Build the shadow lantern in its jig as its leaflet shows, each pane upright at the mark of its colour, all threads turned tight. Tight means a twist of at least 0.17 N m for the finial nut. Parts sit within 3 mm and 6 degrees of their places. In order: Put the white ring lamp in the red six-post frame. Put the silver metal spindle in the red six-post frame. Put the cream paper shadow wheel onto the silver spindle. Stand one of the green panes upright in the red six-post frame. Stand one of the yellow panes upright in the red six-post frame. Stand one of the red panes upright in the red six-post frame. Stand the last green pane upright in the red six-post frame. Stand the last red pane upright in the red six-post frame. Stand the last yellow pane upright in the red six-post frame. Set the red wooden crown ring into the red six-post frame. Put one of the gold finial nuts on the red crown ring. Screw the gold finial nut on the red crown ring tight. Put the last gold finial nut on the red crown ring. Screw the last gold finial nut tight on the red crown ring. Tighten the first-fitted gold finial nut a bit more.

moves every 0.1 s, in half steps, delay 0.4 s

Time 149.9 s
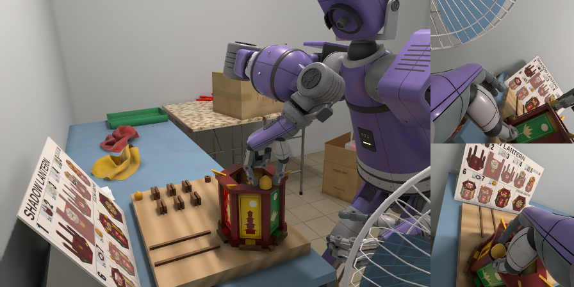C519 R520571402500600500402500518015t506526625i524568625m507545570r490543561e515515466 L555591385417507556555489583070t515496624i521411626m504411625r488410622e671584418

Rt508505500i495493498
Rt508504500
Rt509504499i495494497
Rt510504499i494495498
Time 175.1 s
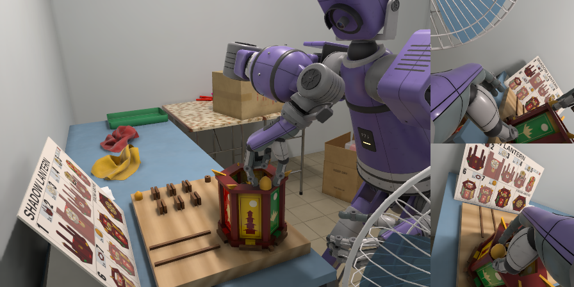C519 R520572402500600500402500518016t507526625i523568625m507545570r490543561e515515466 L555591385417507556555489583070t515496624i521411626m504411625r488410622e671584418

Rt509505500
Ri496494498
Rt508504499i495494497
Rt509504499i494495497
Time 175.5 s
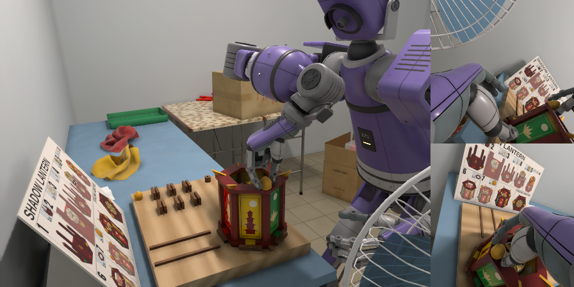C519 R520572402500600500402500518001t500536624i530559625m507545570r490543561e515515466 L555591385417507556555489583070t515496624i521411626m504411625r488410622e671584418

Rt511504498i494495497
Rt512505498i494494497
Rt512506498i494493498
Rt511507498i494493498
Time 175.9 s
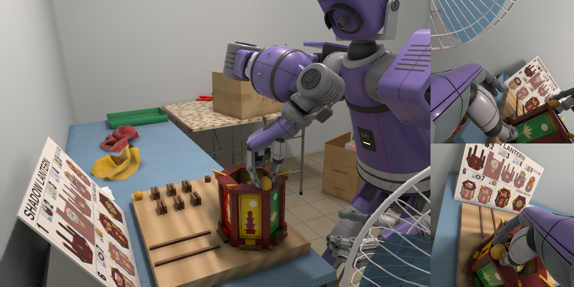C519 R520572402500600500402500518002t502535624i527559625m507545570r490543561e515515466 L555591385417507556555489583070t515496624i521411626m504411625r488410622e671584418

Rt511509498
Rt507508498
Rt506503499i499497499
Rt506496500i499504500
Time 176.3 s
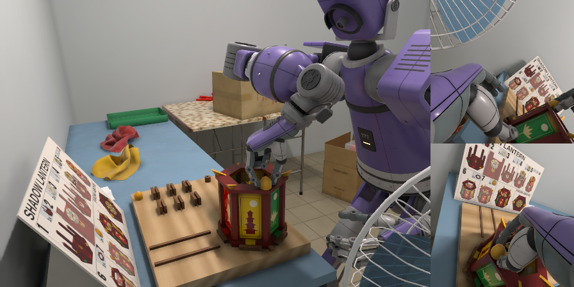C519 R520572402500600500402500518008t507531624i520562625m507545570r490543561e515515466 L555591385417507556555489583070t515496624i521411626m504411625r488410622e671584418

Rt506494500i499506500
hold
Rt500498500
Ri500501500
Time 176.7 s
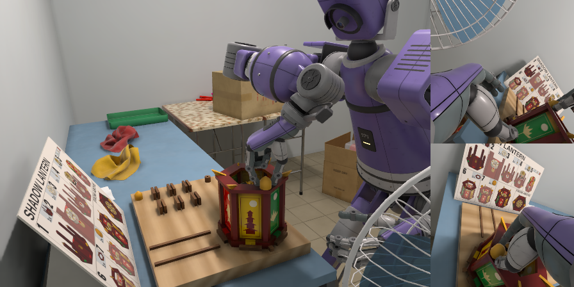C519 R520572402500600500402500518009t510530624i516563625m507545570r490543561e515515466 L555591385417507556555489583070t515496624i521411626m504411625r488410622e671584418

hold
hold
Rm500500502r500498503
Rr500498504
Rt500498500i500502500r500498504
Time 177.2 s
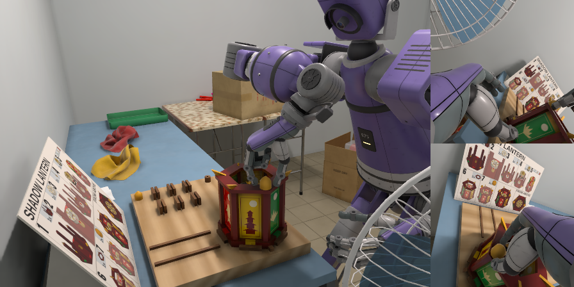C519 R520572402500600500402500518018t515524624i515569625m507545570r490543561e515515466 L555591385417507556555489583070t515496624i521411626m504411625r488410622e671584418

R500488500t500497500i500503500m500500502
R500470500t500497500r500500501
R492452505
R483448511m499499501e503448518
R458466529500504500500e495442538
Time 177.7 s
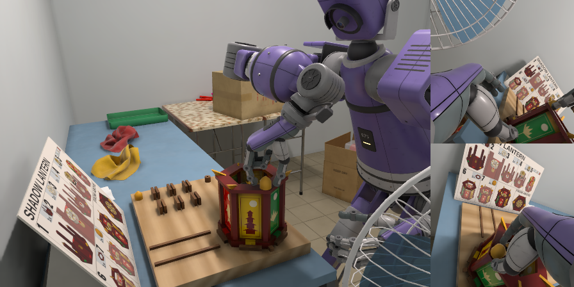C519 R520571402500600500402500518020t515523624i515571625m507545572r490540566e515515466 L555591385417507556555489583070t515496624i521411626m504411625r488410622e671584418

R432488549500506500500e483452561
R414508563500506498500e471482570
R409510565500506500500
R412510563500506500500
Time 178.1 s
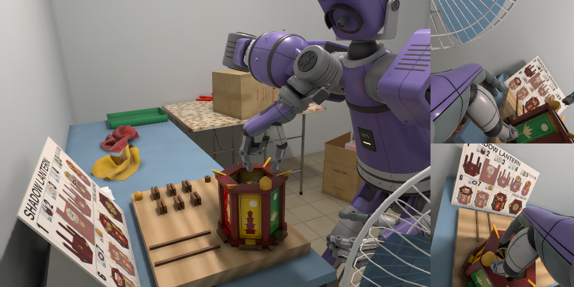C519 R516562405499600500402500519022t515521624i515572625m506544574r490540566e515506470 L555591385417507556555489583070t515496624i521411626m504411625r488410622e671583418

R411512565502506500500
R411516565502506500500
R412520563500506500500
R414528563500508500500
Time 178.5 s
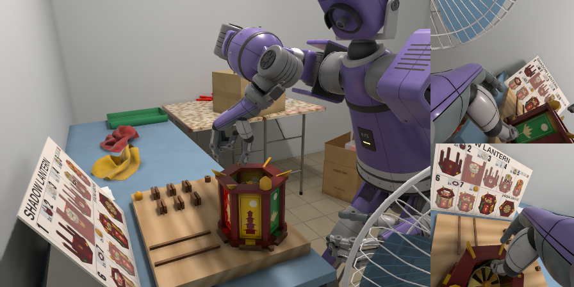C519 R499564418500600500403500523022t515521624i515572625m506544574r490540566e509504485 L555591385417507556555489583070t515496624i521411626m504411625r488410622e671583418

R414536563500508500500
R418540558500506502500
R420546556500506502500
R420550558500506502500
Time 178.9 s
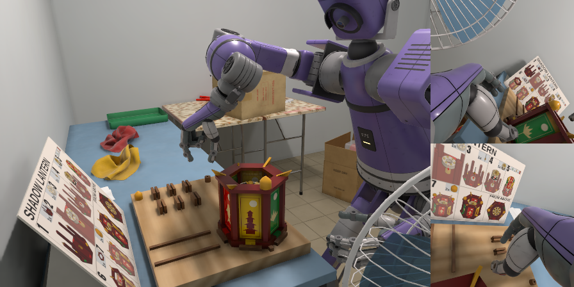C519 R483567429501600500404501527022t515521624i515572625m506544574r490540566e506506495 L555591385417507556555489583070t515496624i521411626m504411625r488410622e671583418

R420550558500506500500
R422548556500506500500
R422550556500506502500
R422550556500506502500
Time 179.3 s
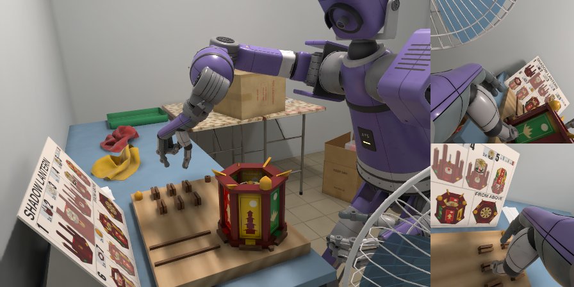C519 R466576441501600500405500532022t515521624i515572625m506544574r490540566e503512505 L555591385417507556555489583070t515496624i521411626m504411625r488410622e671583418

R422548556498506502500
R428548554498506500500
R435546549500506500500
R454538532500504502500
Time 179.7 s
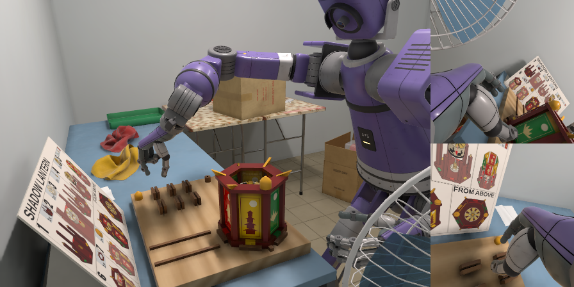C519 R449586453501600501407500536022t515521624i515572625m506544574r490540566e502519511 L555591385417507556555489583070t515496624i521411626m504411625r488410622e671583418

R479532514
R496520500
R500508498
hold
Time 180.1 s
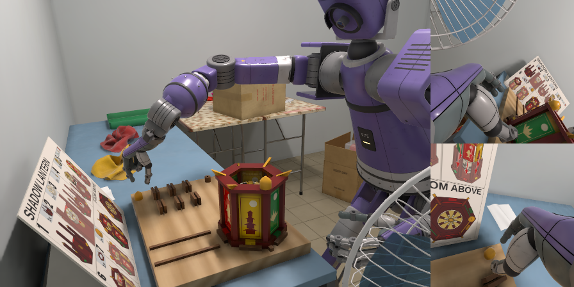C519 R434597464501600500408501540022t515521624i515572625m506544574r490540566e501527512 L555591385417507556555489583070t515496624i521411626m504411625r488410622e671583418

hold
R500510500
R500522500
R500532500
R500532498t500502500i500498500
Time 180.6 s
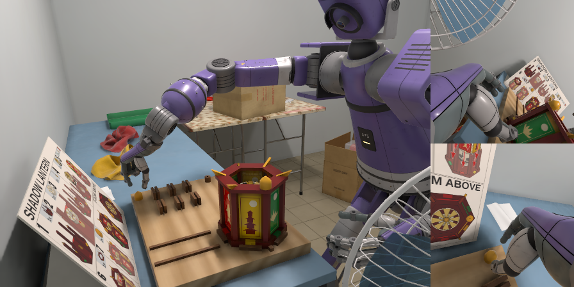C519 R434599464500600500408500540022t515521624i515572625m506544574r490540566e501529512 L555591385417507556555489583070t515496624i521411626m504411625r488410622e671583418

R500530500t500505500i500496500
R500524500
R500512500500502500500t500504500i500496500
Rt500503500i500496500
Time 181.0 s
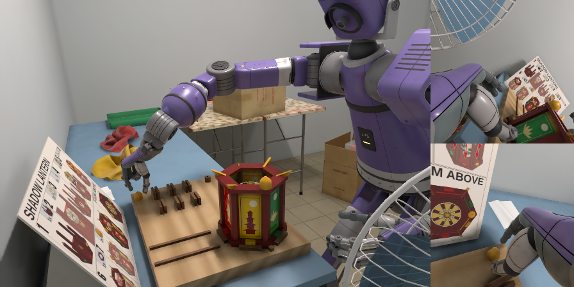C519 R433604464500600500408500540022t515521624i515572625m506544574r490540566e501531511 L555591385417507556555489583070t515496624i521411626m504411625r488410622e671583418

Rt500503500i500496500
Rt500503500i500496500
Rt500504500i500496500
Rt500501500i500499500
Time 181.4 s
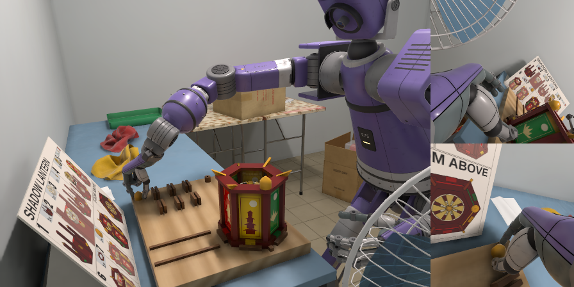C519 R434608464500600500409500540015t515526624i515568625m506543574r490540566e501533510 L555591385417507556555489583070t515496624i521411626m504411625r488410622e671583418

Rt500504499i500495499m500500499r500500499
Rt501509497i501491497m501500497r500500497
Rt501511497i501489497
Rm500500497r500500497
R500498500t500511497i501489497m500500497r500500497
R502486500500498500500m500500497
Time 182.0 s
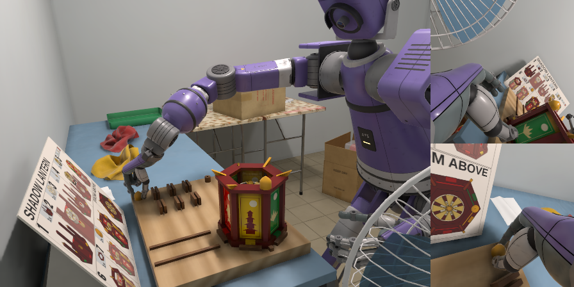C519 R434608464500600500409500541011t515529624i516565626m506543574r490540566e501533509 L555591385417507556555489583070t515496624i521411626m504411625r488410622e671583418

R508470497500494500500m500500497r500500497
R527456490500484500500
R547448480500474500500t501511497i502489497m500500497r500501497
R562444475500466500500
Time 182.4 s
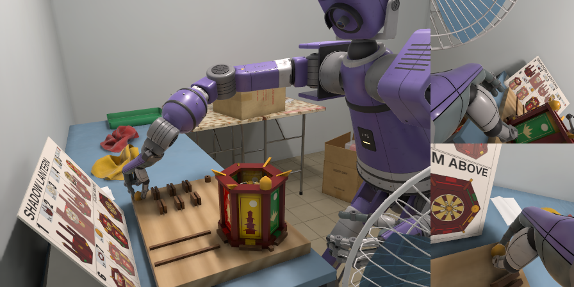C519 R434608464500600500409500541009t515530624i515564625m506544570r490540562e501533509 L555591385417507556555489583070t515496624i521411626m504411625r488410622e671583418

R564446473500464498500m500500497r500501498
R566448473500462498500
R566450473500462498500
R568454473500464498500m500501499r500501499
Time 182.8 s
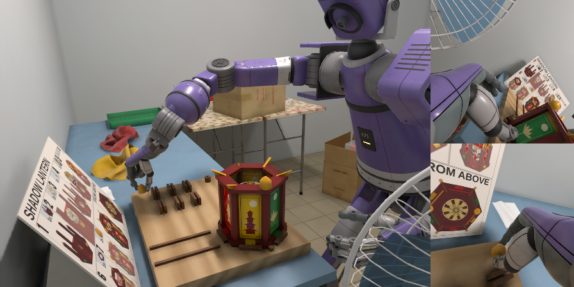C519 R440598461500600500404500528009t515530624i515564625m507544566r490541558e502526518 L555591385417507556555489583070t515496624i521411626m504411625r488410622e671584418

R572458471500462498500
R576464470500462500500
R576468470500464500500
R578468468500462498500
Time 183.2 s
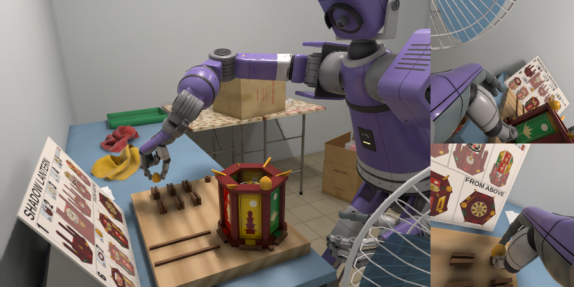C519 R452589457500600500400500505009t515530624i516564625m507544564r490542557e503521524 L555591385417507556555489583070t515496624i521411626m504411625r488410622e671584418

R576470468500462498500
R576472468500464498500e506476506
R578472468500464498500
R578470466500462498500
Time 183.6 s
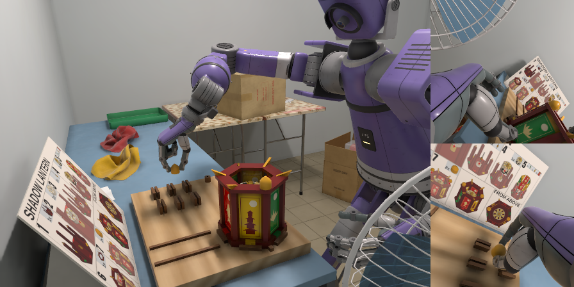C519 R467581451499600500402499479010t515530624i516564625m507545563r490543556e505516529 L555591385417507556555489583070t515496624i521411626m504411625r488410622e671584418

R578470468500462500500
R576472468500464500500
R576472468500464498500
R572474471500466498500
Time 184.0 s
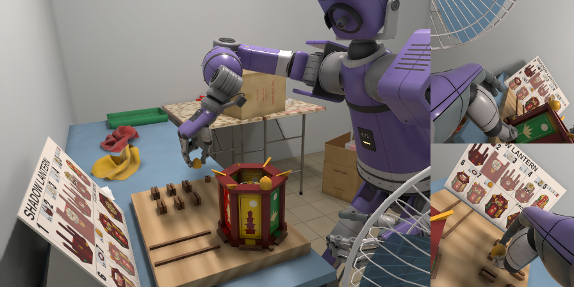C519 R485574443500600500413500451010t515530624i516564625m507545563r490543556e506511530 L555591385417507556555489583070t515496624i521411626m504411625r488410622e671584418

R562478475500470498500
R541496485500480498500
R517510493
R506514498
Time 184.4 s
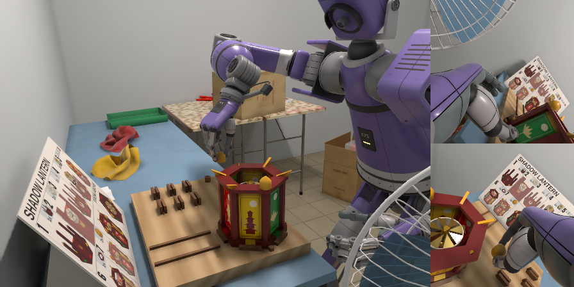C519 R499569438500600500426500432010t515530624i516564625m507545563r490543556e507509529 L555591385417507556555489583070t515496624i521411626m504411625r488410622e671584418

hold
R500500500
hold
hold
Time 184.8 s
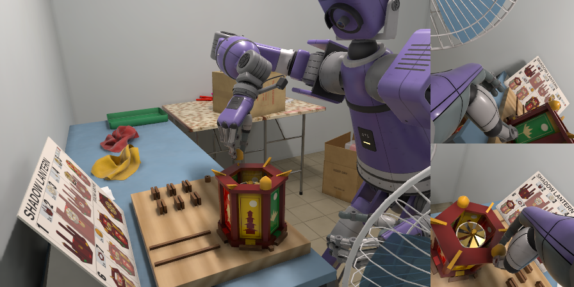C519 R508568434500600500437500422010t515530624i516564625m507545563r490543556e506508526 L555591385417507556555489583070t515496624i521411626m504411625r488410622e671584418

R496500498
R496502498
R498506498
R500510500
R500512500t502511498r500501500
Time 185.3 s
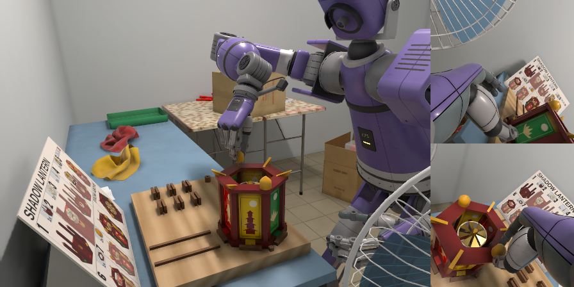C519 R508568434501600500437500422010t515530624i516564625m507545563r490543556e506508526 L555591385417507556555489583070t515496624i521411626m504411625r488410622e671584418

R500512500e500500496
R500508500
R500504500
hold
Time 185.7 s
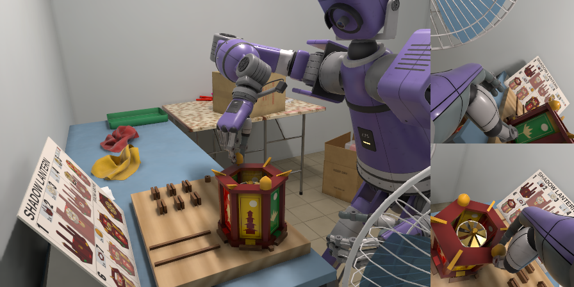C519 R508570434501600500437500422010t515530624i516564625m507545563r490543556e506509526 L555591385417507556555489583070t515496624i521411626m504411625r488410622e671584418

hold
R500500500500524500500
R500502500500550500500
R500502500500570502500
R498502500500584502500e496478418
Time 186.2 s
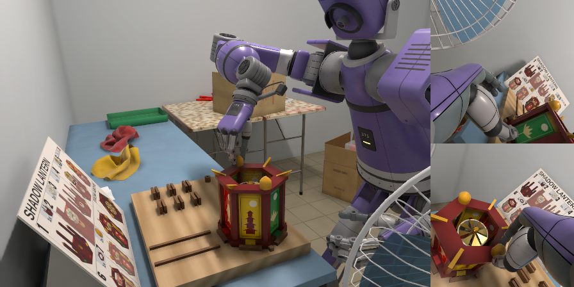C519 R508571434500600500437500422010t516530625i516564625m507545563r490543556e506509526 L555591385417507556555489583070t515496624i521411626m504411625r488410622e671583418

R498502500500590502500
R498500500500590500500
R500502500502578500500
R500502502502566500500
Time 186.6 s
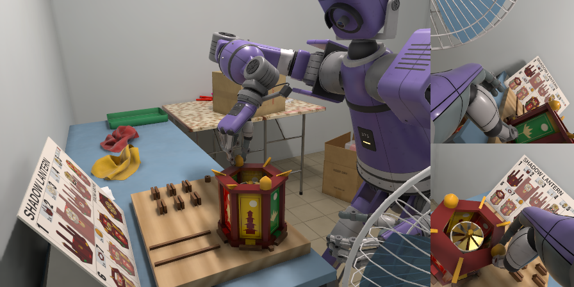C519 R508571434500600500414500450010t515530625i516564625m507545563r490543556e505507515 L555591385417507556555489583070t515496624i521411626m504411625r488410622e671583418

R500500502502540502500
hold
hold
hold
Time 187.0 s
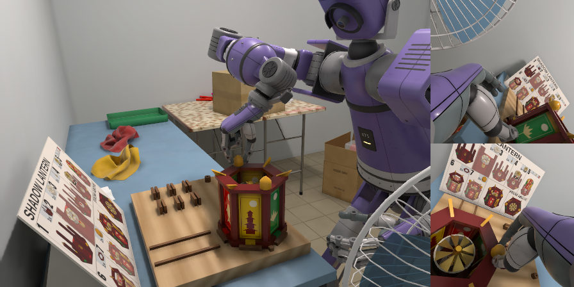C519 R508571434500600499400500500010t515529625i516563625m507545563r490543556e505505502 L555591385417507556555489583070t515496624i521411626m504411625r488410622e671583418

R498502500t500504499i500496499m500500501r500500501
Rt500496500i500504500m500500502r500499502
Rt498496500i502505500m500500503r500499502
Rt493498500i507503500m500500503r500499502
